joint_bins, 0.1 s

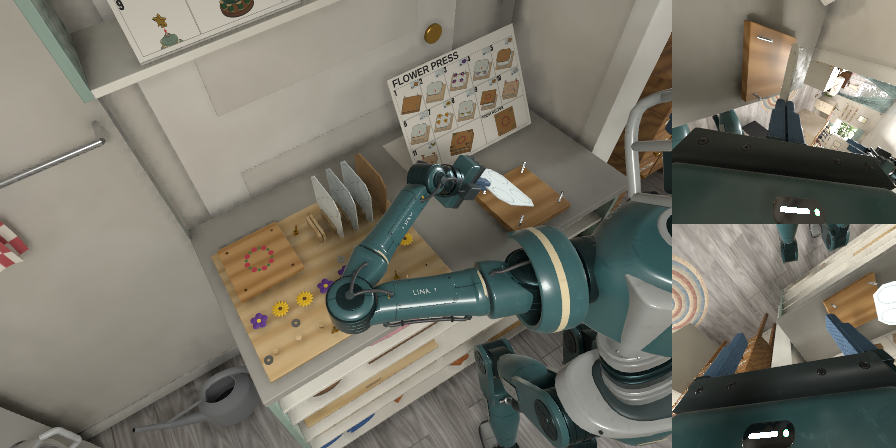R joints 156 51 -111 117 -41 102 -117, 286 -205 321, 0 0 -100, 0 100 0, 110. L joints 83 90 -75 134 -58 48 57, 356 188 177, 29 -75 -60, 21 -56 80, 1. Torso joints 342. Base. Camera -301 538 980, 62 0 -79, -15 -98 -12

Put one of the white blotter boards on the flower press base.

128 128 128 128 128 128 128 255 140 114 108 127 110 118 143 0 128 128 128 128
